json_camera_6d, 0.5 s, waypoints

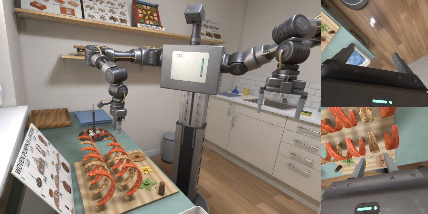R -231 119 960, -10 97 24, -51 -25 82, 53. L 427 19 666, -7 96 26, 91 17 -38, 110. Base. Camera 598, 7 -96 -25
{"right": {"position": [-0.231, 0.119, 0.960], "rotation": [-0.854, 0.045, -0.518, -0.512, -0.255, 0.821], "gripper": 0.053}, "left": {"position": [0.427, 0.019, 0.666], "rotation": [0.408, -0.205, 0.890, 0.910, 0.167, -0.379], "gripper": 0.110}, "base": [0.000, 0.000, 0.000]}

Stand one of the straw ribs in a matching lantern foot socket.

{"right": {"position": [-0.235, 0.186, 0.978], "rotation": [-0.854, 0.045, -0.519, -0.512, -0.255, 0.820], "gripper": 0.053}, "left": {"position": [0.427, 0.018, 0.666], "rotation": [0.408, -0.204, 0.890, 0.910, 0.167, -0.379], "gripper": 0.110}, "base": [0.000, 0.000, 0.000]}
